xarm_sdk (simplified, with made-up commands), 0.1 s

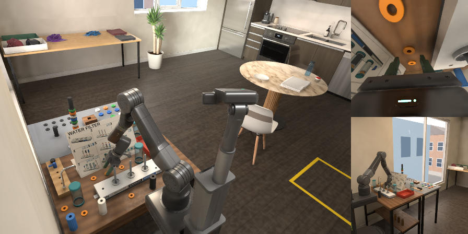R 505 221 39, 6 54 -84, -99 10 0, 56. Base. Camera -510 481 1141, 66 -50 -56, -55 -83 8
arm.set_servo_cartesian([505.3, 220.7, 38.9, 179.9, 32.9, -96.0])
arm.set_gripper_position(431)
base.move(0.0, 0.0, 0.0)

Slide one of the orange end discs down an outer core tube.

arm.set_servo_cartesian([505.3, 220.7, 21.1, 180.0, 32.9, -96.0])
arm.set_gripper_position(377)
